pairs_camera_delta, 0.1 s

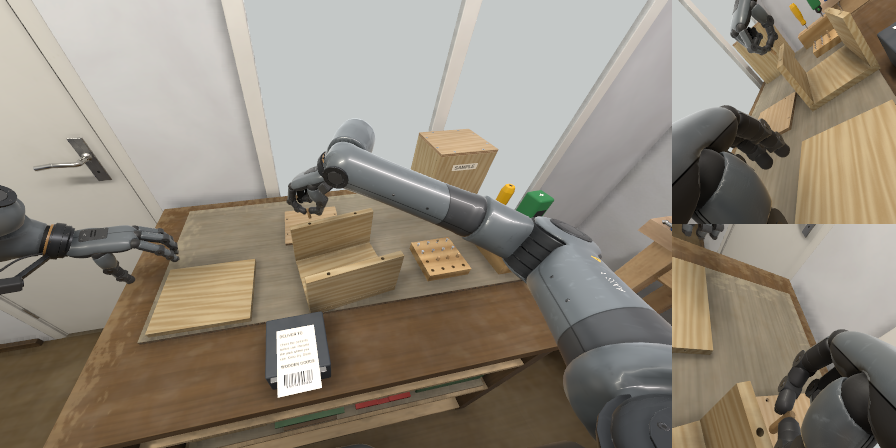R -68 -28 606, 0 73 68, -87 -34 37, 0, tips 15 37 107, 25 54 109, 6 45 63, -14 43 57. L -413 93 550, 22 62 76, -84 52 -18, 85, tips 17 4 123, 28 -97 125, 6 -98 125, -17 -97 122. Base. Head -8 43. Camera 575, 0 -73 -68

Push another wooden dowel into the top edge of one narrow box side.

R: position x=-1 y=+4 z=+2 thumb thumb_x=+5 thumb_y=+15 thumb_z=-8 index index_x=-1 index_y=-15 index_z=-10 middle middle_x=+0 middle_y=+0 middle_z=+0 ring ring_x=+0 ring_y=+0 ring_z=+0 | L: position x=+0 y=+0 z=+0 grip=-1 thumb thumb_x=+0 thumb_y=-1 thumb_z=+0 index index_x=+0 index_y=+0 index_z=+0 middle middle_x=+0 middle_y=+0 middle_z=+0 ring ring_x=+0 ring_y=+0 ring_z=+0
